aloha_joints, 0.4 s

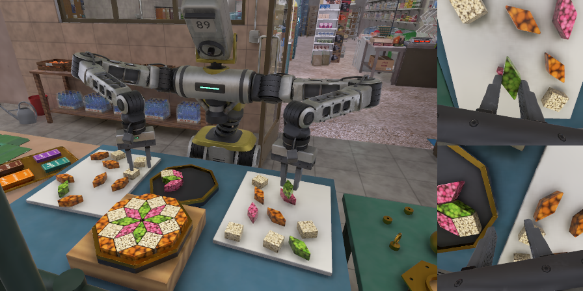R joints 111 37 -112 110 -77 76 32, 407 -130 79, 0 0 -100, 60 -80 0, 43. L joints 118 77 -118 119 -85 87 27, 360 335 81, 0 0 -100, -24 -97 0, 26. Torso joints 366. Base. Camera 1028 349 518, -85 -29 -44, -32 95 0
[2.066, 1.338, -2.051, 2.084, -1.477, 1.523, 0.480, 0.24, 1.932, 0.639, -1.948, 1.916, -1.344, 1.331, 0.556, 0.39, 0.366, 0.000, 0.000, 0.000]

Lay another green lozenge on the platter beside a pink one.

[2.064, 1.073, -2.042, 2.193, -1.403, 1.419, 0.823, 0.21, 1.948, 0.741, -1.994, 1.794, -1.328, 1.356, 0.296, 0.39, 0.365, 0.000, 0.000, 0.000]
